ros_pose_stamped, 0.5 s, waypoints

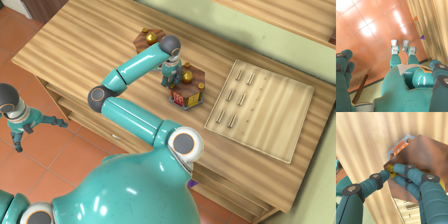R 395 -359 158, 0 0 -100, 34 -94 0, 6, tips 0 -12 145, 12 11 147, -12 11 146. L 300 146 376, 0 0 -100, 0 -100 0, 126, tips 0 75 145, 12 -74 147, -12 -74 147. Base. Camera -225 -51 1257, 41 -19 -89, -47 -88 -3
right_pose: {position: {x: 0.3950, y: -0.3589, z: 0.1583}, orientation: {x: -0.985, y: -0.172, z: 0.002, w: 0.002}}
right_gripper: {position: 0.0063}
right_thumb: {thumb_x: 0.0000, thumb_y: -0.0124, thumb_z: 0.1451}
right_index: {index_x: 0.0115, index_y: 0.0106, index_z: 0.1466}
right_middle: {middle_x: -0.0115, middle_y: 0.0113, middle_z: 0.1465}
left_pose: {position: {x: 0.3004, y: 0.1458, z: 0.3759}, orientation: {x: -1.000, y: 0.000, z: -0.001, w: 0.000}}
left_gripper: {position: 0.1261}
left_thumb: {thumb_x: 0.0000, thumb_y: 0.0751, thumb_z: 0.1454}
left_index: {index_x: 0.0115, index_y: -0.0741, index_z: 0.1465}
left_middle: {middle_x: -0.0115, middle_y: -0.0741, middle_z: 0.1465}
base: {forward: 0.0000, left: 0.0000, turn_left: 0.000}

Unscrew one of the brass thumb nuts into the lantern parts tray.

right_pose: {position: {x: 0.3946, y: -0.3579, z: 0.1560}, orientation: {x: -0.791, y: -0.612, z: 0.002, w: 0.000}}
right_gripper: {position: 0.0060}
right_thumb: {thumb_x: 0.0000, thumb_y: -0.0124, thumb_z: 0.1453}
right_index: {index_x: 0.0115, index_y: 0.0109, index_z: 0.1469}
right_middle: {middle_x: -0.0115, middle_y: 0.0119, middle_z: 0.1468}
left_pose: {position: {x: 0.3005, y: 0.1460, z: 0.3760}, orientation: {x: -1.000, y: 0.000, z: -0.001, w: 0.001}}
